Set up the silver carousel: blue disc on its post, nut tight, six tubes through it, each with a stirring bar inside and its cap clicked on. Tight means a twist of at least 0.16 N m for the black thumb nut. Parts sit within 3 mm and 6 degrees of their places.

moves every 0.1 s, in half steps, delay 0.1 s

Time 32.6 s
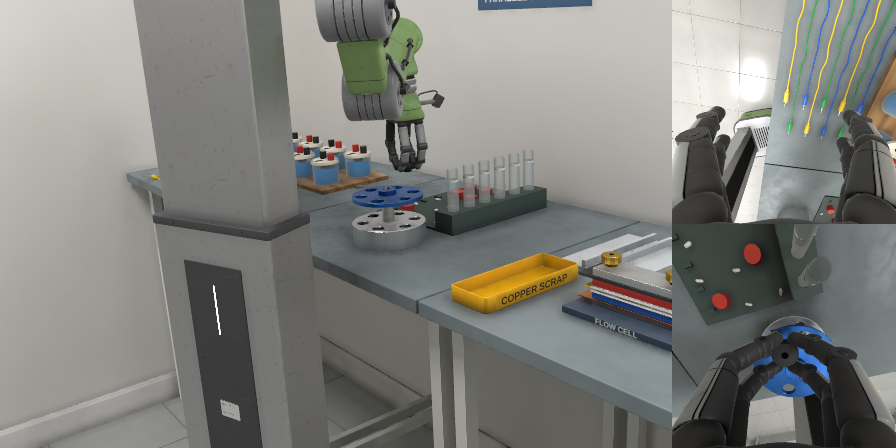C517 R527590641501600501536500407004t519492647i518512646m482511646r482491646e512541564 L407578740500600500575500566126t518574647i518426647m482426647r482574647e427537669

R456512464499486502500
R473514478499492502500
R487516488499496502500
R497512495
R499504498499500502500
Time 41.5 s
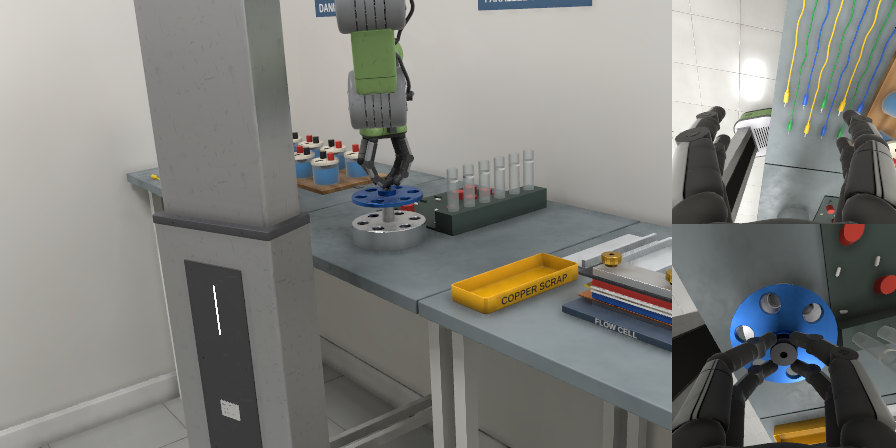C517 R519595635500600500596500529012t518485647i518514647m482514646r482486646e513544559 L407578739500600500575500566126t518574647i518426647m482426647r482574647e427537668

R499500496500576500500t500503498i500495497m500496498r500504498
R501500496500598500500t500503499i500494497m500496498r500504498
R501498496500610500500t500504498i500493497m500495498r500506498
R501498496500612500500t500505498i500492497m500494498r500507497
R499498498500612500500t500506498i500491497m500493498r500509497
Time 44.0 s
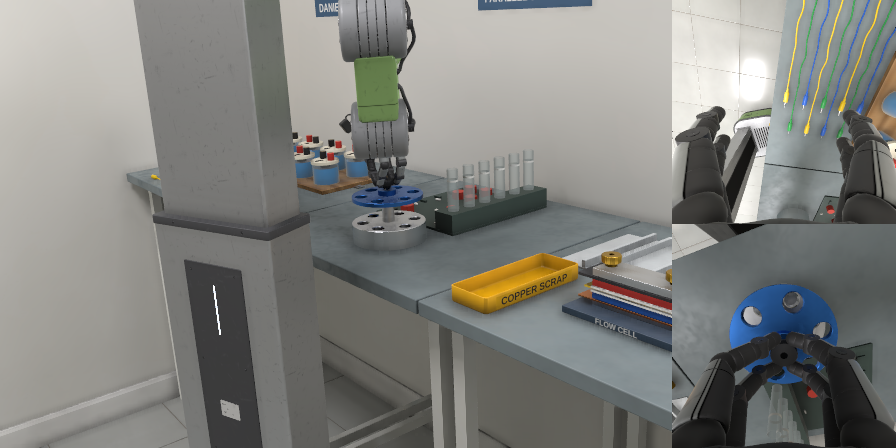C517 R519596635500600500488500599004t519490645i518510646m482510645r482490645e513556561 L407578740500600500575500566126t518574647i518426647m482426647r482574647e427537668

R501498496500608500500i501486494m501489495
R501500496500590500500
R501498496500568500500
R499498496500536500500t499505498i501489495m501492497r501509496
R499498496500512500500t499506498i501488495m501490497r501511496
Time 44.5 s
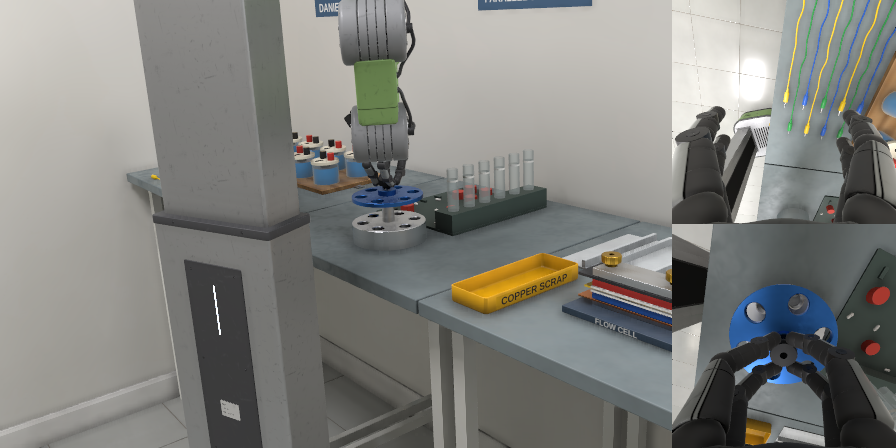C517 R519596635500600500563500578004t519490645i518510646m482510645r482490645e514559562 L407578740500600500575500566126t518574647i518426647m482426647r482574647e427537668

Ri501489495m501492497r501510496
Rt499504498i501491496m501493497r501507497
Rt499504499i501493497m501494498r501506498
Rt500501499i500497499m500498499r500502499
R501500496500498500500t500499500i500500499m500501500r500499500
R501500496500496500500t500499500i500501500
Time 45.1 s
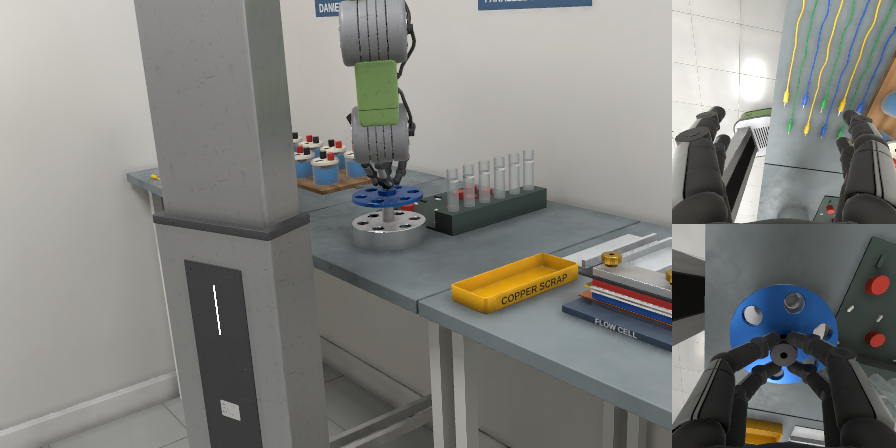C517 R519596635500600500564500577007t519488645i518512646m482511646r482489646e514558562 L407578740500600500575500566126t518574647i518426647m482426647r482574647e427537668

R501500496502492501500t500498500i500501500m500501500r500498500
R501500496502478501500t500497500i500502500m500502500r500498500
R501500496500458500500t500495500i500504500m500504500r500496500
R501500496500428500500m500505500r500496500
R501498498500402500500t500498500
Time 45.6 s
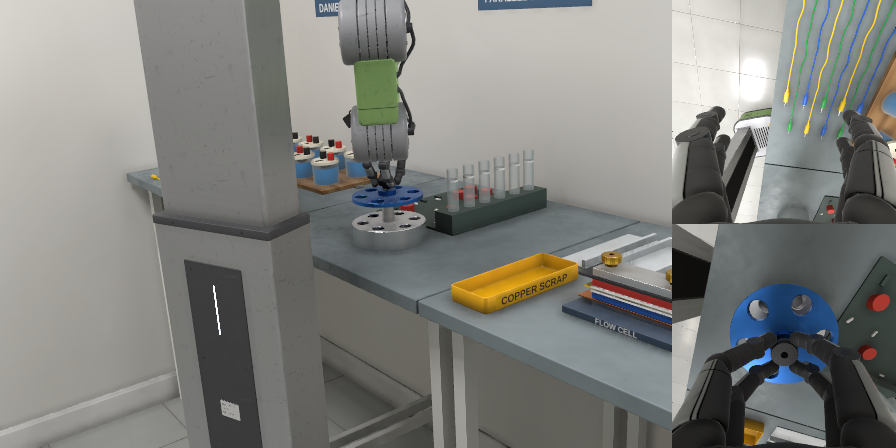C517 R519596635500600500536500593017t519483646i518516646m482515645r482485646e513557562 L407578740500600500575500566126t518574647i518426647m482426647r482574647e427537668

R501498498500390500500t500501500m500501500r500499500
R499500498500388500500t500501500i500499500
R499500498500388500500i500501500
R501498498500386500500t500499500m500501500r500499500
R501498498502386501500t500498501i500502500m500502501r500498501
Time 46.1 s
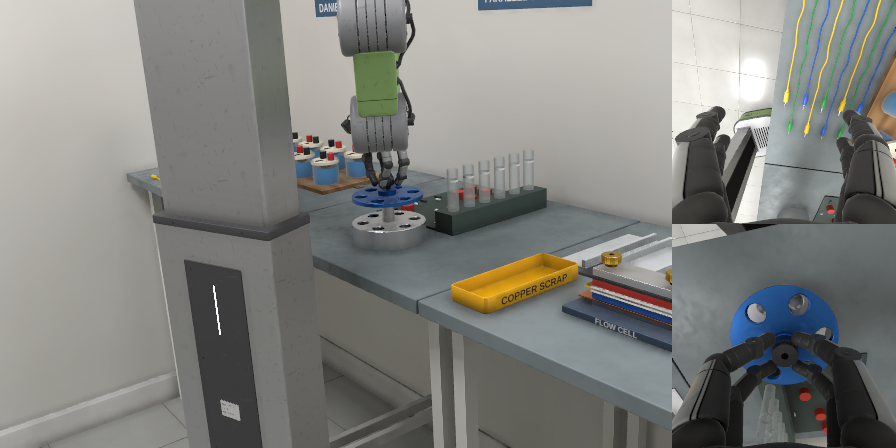C517 R519596635500600500439500579017t519484646i518517646m482516645r482483646e513553561 L407578739500600500575500566126t518574647i518426647m482426647r482574647e427537668

R501500498502386501500
R501500498501386498500
R501498498501386498500r500499500
R501500498500386500500t500499500m500501500e499490498
R501500496500386500500e501500498
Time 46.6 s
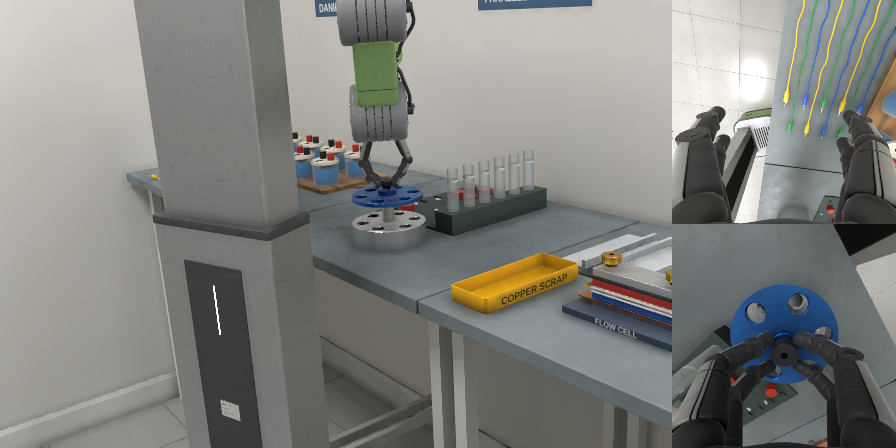C517 R519596635500600500401500488021t519482647i518518646m482518646r482481646e513549559 L407578739500600500575500566126t518574647i518426647m482426647r482574647e427537668

R501500498500388500500i500501500
R501498498500388500500e500498500
R501498498500386500500e500502500
R501500498500386500500e501504498
R501500498500386500500
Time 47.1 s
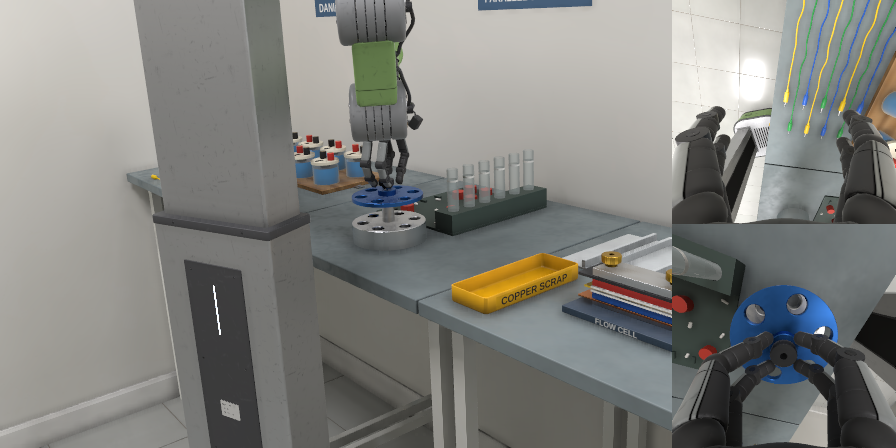C517 R519596635500600500460500409022t519481646i518519646m482519646r482481646e513549560 L407578740500600500575500566126t518574647i518426647m482426647r482574647e427537668

R501500498502386501500
R501498498502386501500
R499498496500388500500
R499500496501388498500
R501500498500388500500
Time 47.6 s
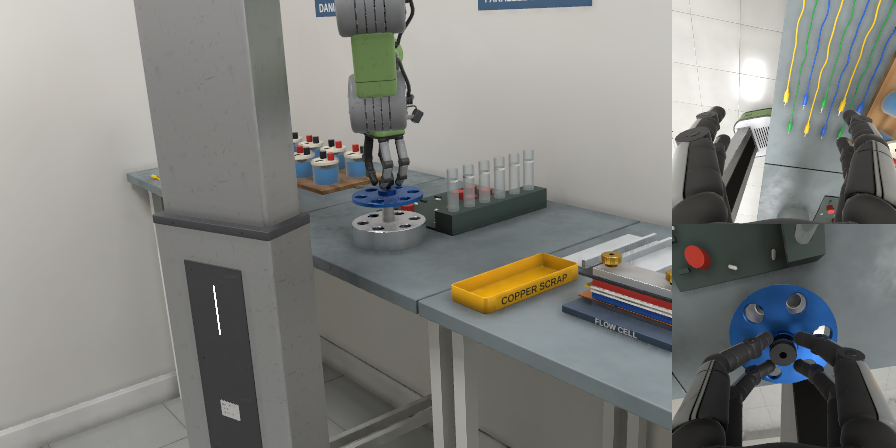C517 R519596634500600500558500419022t519481646i518519646m482519646r482481646e513544558 L407578739500600500575500566126t518574647i518426647m482426647r482574647e427537668

R501500498500386500500
R501498498502386501500
R501500498502388501500
R501500498500390500500
R501500498500408500500
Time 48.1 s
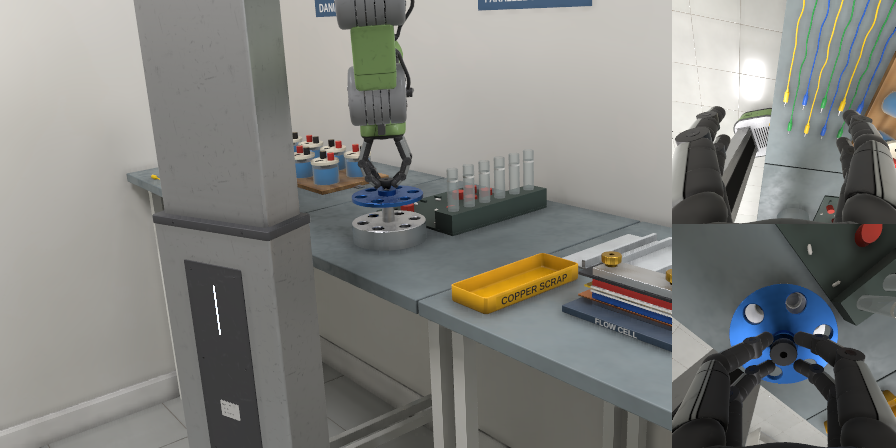C517 R519596634500600500600500507022t519481646i518519646m482519646r482481646e513542558 L407578739500600500575500566126t518574647i518426647m482426647r482574647e427537668

R501498498500434500500
R501498498500464500500
hold
hold
R501500498
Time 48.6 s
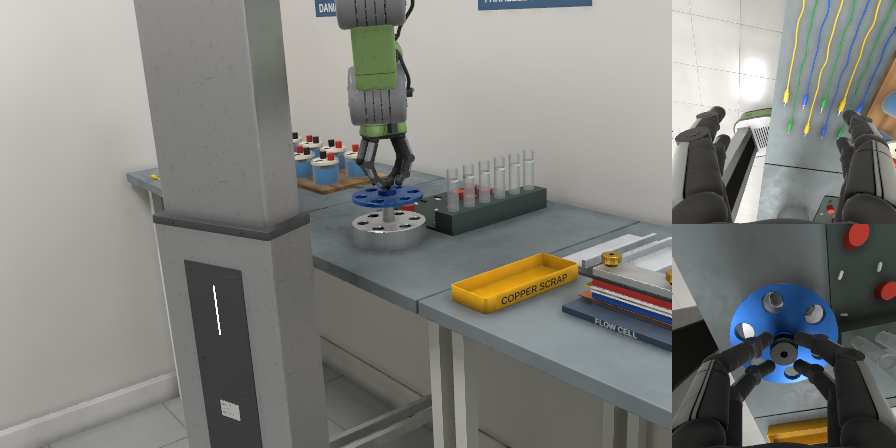C517 R519596635500600500593500538022t519481646i518519646m482519646r482481646e513542558 L407578739500600500575500566126t518574647i518426647m482426647r482574647e427537668

Rt499503500i500498500m500498500r500502500
R501500498500504500500t499505500i500496500m500496500r500504500e500512500 Le500498500
R501500498500508500500t500505500m500496500r500504500e499516502 Le500496500
R501500498500510500500t500504500i500496500m500496500r500505500
R501498498500512500500t501500500i500496500m500496500
R501498498500528500500t500503499i500496499m500496499r500504499
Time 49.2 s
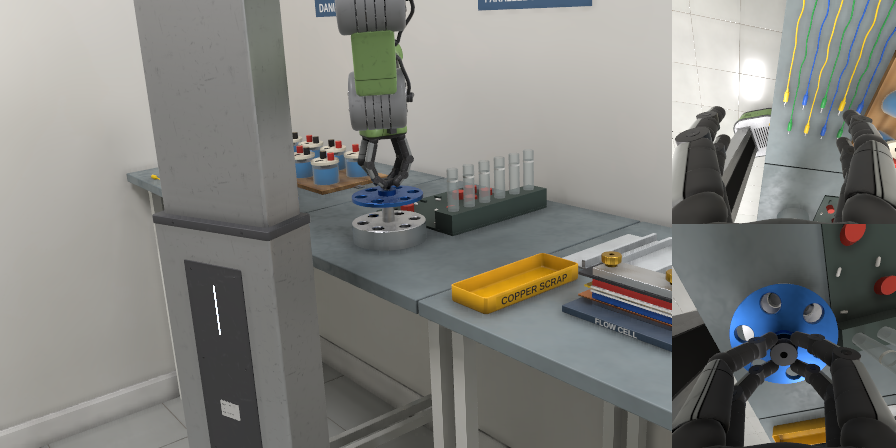C517 R519596635500600500595500531013t519486647i518515647m482514646r482487647e513544559 L407578739500600500575500566126t518574647i518426647m482426647r482574647e427536668

R501500498500550500500t500505498i500495498m500495498r500505498
R501500498502578501500i500495498
R501500498502600501500t500505498i500494497m500494497r500505497
R501500498500610500500t500506498i500493497m500493497r500507497
R501498498500612500500t500507498i500492497m500492497r500508497
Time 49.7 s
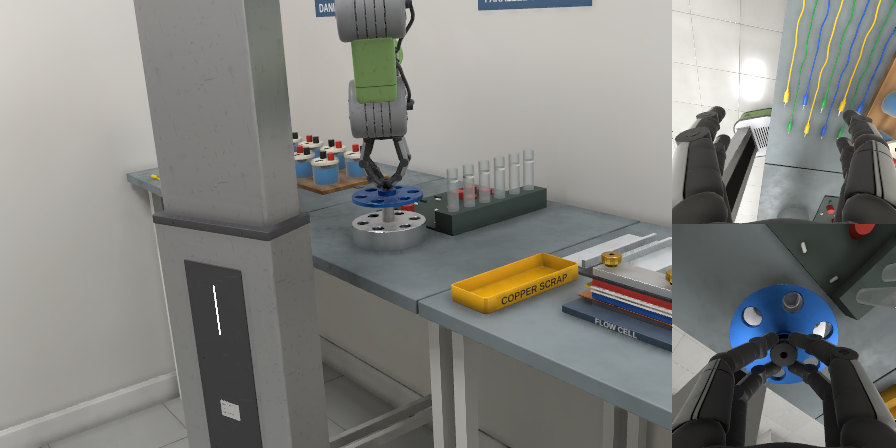C517 R519596635500600500592500460009t519487646i518512645m482511645r482489645e513548559 L407578739500600500575500566126t518574647i518426647m482426647r482574647e427536668

R501498498500612500500t500508496i500491496m500492496r500509496
R501498498500610500500t500508496i500489496m500491496r500510496
R503498497500612500500
R503498497500612500500t499509496i500488495m500490496r500511495
R503498497500612500500
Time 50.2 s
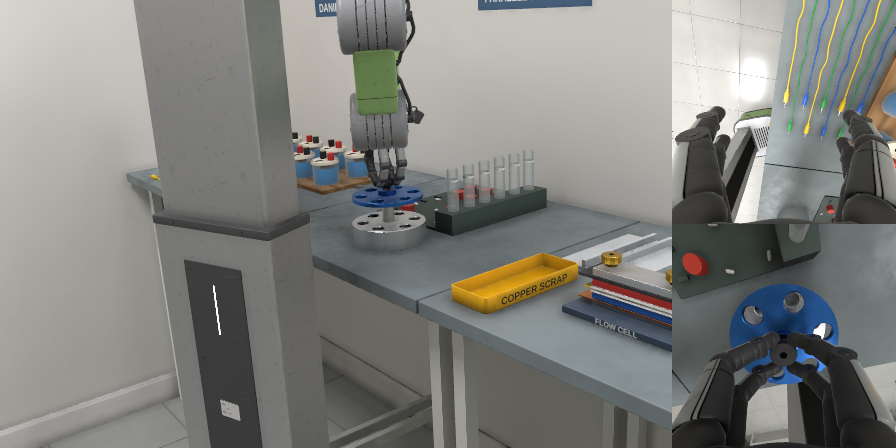C517 R519596635500600500514500401007t519488646i518511645m482510645r482490645e513554560 L407578740500600500575500566126t518574647i518426647m482426647r482574647e427536668

R502498499500612500500
R503498497500612500500
R503498497500612500500e499504502
R503498497500612500500
R502498494500612500500e500498500
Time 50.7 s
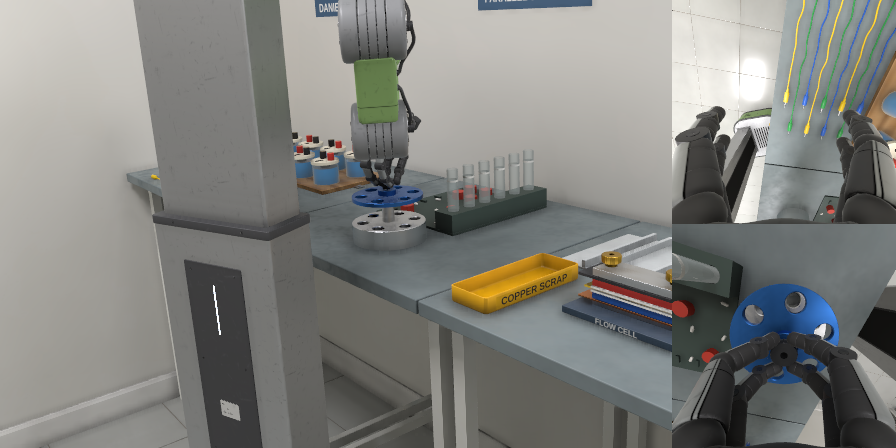C517 R519596635500600500423500437007t519489645i518511645m482510645r482490645e514557561 L407578740500600500575500566126t518574647i518426647m482426647r482574647e427536668

R501498496500612500500e499498498
R502498494499612502500e499496498
R502498494502612501500e499498498
R501498496500612500500e501500498
R502498494500612500500e500498500
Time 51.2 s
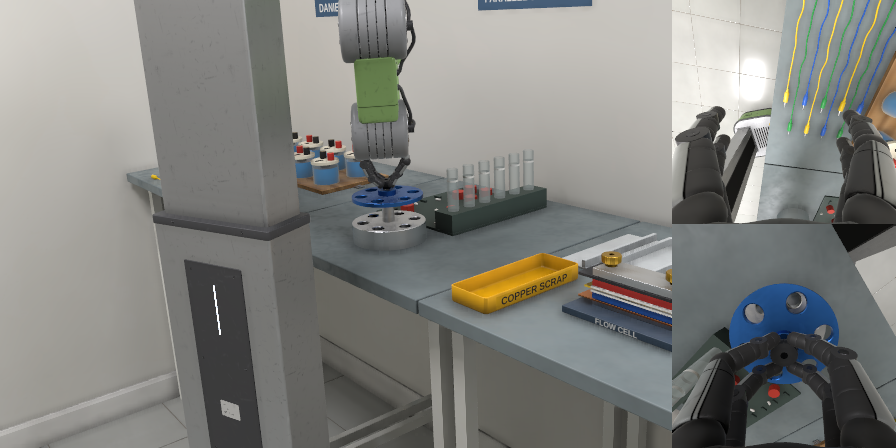C517 R519596635500600500403500523007t519489645i518511645m482510645r482490645e514557561 L407578740500600500575500566126t518574647i518426647m482426647r482574647e427536668

R501498496500612500500e501498498
R499498496500610500500e501498498
R499498496502612501500e499500498
R499498496502612501500e499500498
R499498496500612500500e500500500
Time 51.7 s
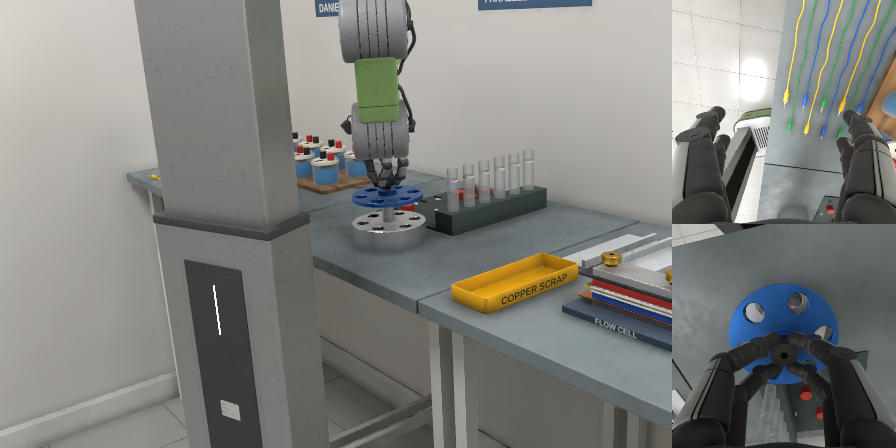C517 R519596635500600500478500598007t519489645i518512645m482510645r482491645e514557561 L407578740500600500575500566126t518574647i518426647m482426647r482574647e427536668

R499498496500612500500e500498500
R501498496500610500500
R501498496502590501500
R501498498502566501500
R501498498500536500500
